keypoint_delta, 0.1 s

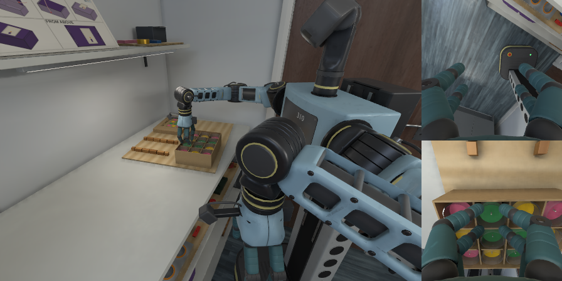R -114 459 847, 0 100 0, 25 0 97, 20, tips 19 -18 130, 19 18 130, -19 19 130, -19 -20 130. L 76 346 210, 0 100 0, -8 0 100, 76, tips 19 46 131, 19 -46 131, -19 -46 131, -19 46 131. Base. Camera 555, 0 48 88, 100 -1 0

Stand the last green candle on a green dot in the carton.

R500506501504499514496499485t499498501i500501500m500500500r500501500 L500500500500500495499500504t500500500i500500500m500499500r500500500
